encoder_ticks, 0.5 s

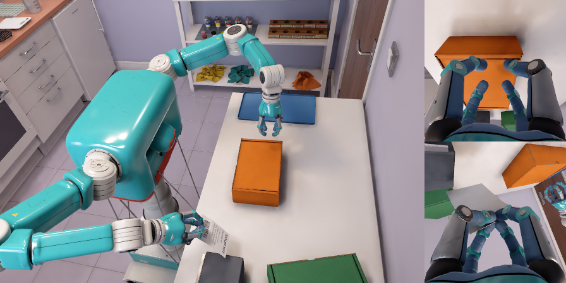R joints 79 127 -81 141 134 -24 -55, 363 -328 182, 59 56 -58, 15 62 77, 0, tips 0 -7 117, 8 0 118, 0 6 116, -6 0 117. L joints 96 51 -77 92 -72 80 108, 493 126 126, 1 -21 -98, 68 72 -15, 35, tips 0 24 123, 24 0 123, 0 -24 123, -23 0 123. Torso joints 386. Base. Camera 592 -751 973, -25 66 -71, 96 24 -11
2947,3495,1132,3650,3578,1770,1418,0,0,-7,117,8,0,118,0,6,116,-6,0,117,3141,2627,1175,3095,1224,2953,3277,35,0,24,123,24,0,123,0,-24,123,-23,0,123,386,0,0,2048

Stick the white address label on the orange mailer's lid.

2847,3205,1383,3653,3041,1686,2101,0,0,1,111,-11,0,104,0,-9,105,8,0,106,3141,2627,1175,3094,1224,2953,3277,35,0,24,123,24,0,123,0,-24,123,-23,0,123,386,0,0,2048
